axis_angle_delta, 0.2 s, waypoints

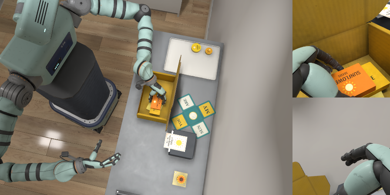R 507 -263 236, 19 97 -13, 95 -15 27, 81, tips 13 -10 103, 18 89 104, 3 90 105. L 581 50 37, 14 -53 -84, -97 -25 0, 37, tips 13 -4 105, 13 -70 105, 5 -38 53. Base. Camera 681 -267 1280, -12 24 -96, 89 45 0

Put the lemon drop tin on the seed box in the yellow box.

right position: 0.0 0.0 0.0; rotation: 0.75 -0.32 -0.58 0.8; thumb: 0.0 0.0 0.0
left position: 0.0 0.0 0.0; rotation: -0.61 -0.65 0.44 0.2; gripper: 4.4; thumb: 0.0 0.3 0.0; index: 0.0 -0.8 0.0; middle: 0.0 0.2 0.6
base: 0.0 0.0 0.0
